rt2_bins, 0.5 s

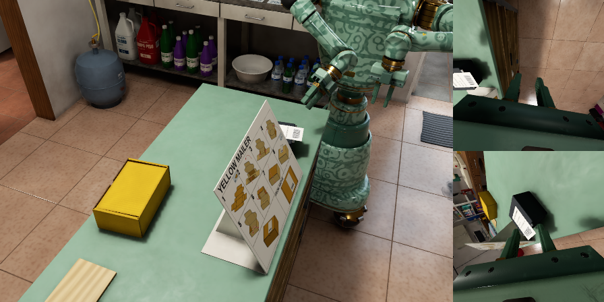R 536 -32 136, 70 -31 -65, -59 25 -76, 36. L 488 202 200, 18 0 -98, 0 100 0, 30. Base. Camera 1737 361 950, -65 -40 -65, -53 85 1

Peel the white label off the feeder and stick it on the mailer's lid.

0 128 129 128 128 128 128 171 128 129 128 128 128 128 185 144 197 116
